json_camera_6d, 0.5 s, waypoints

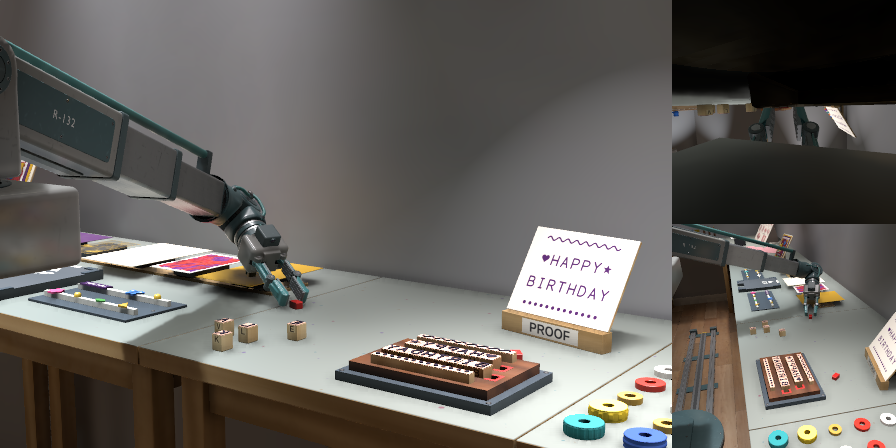R -73 114 1628, 47 60 -64, 84 -9 54, 24. Base. Camera 381, 0 -99 -15
{"arm": {"position": [-0.073, 0.114, 1.628], "rotation": [-0.265, 0.792, 0.550, 0.839, -0.091, 0.536], "gripper": 0.024}, "base": [0.000, 0.000, 0.000]}

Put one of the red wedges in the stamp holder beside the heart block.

{"arm": {"position": [-0.073, 0.117, 1.629], "rotation": [-0.266, 0.792, 0.550, 0.839, -0.090, 0.536], "gripper": 0.007}, "base": [0.000, 0.000, 0.000]}
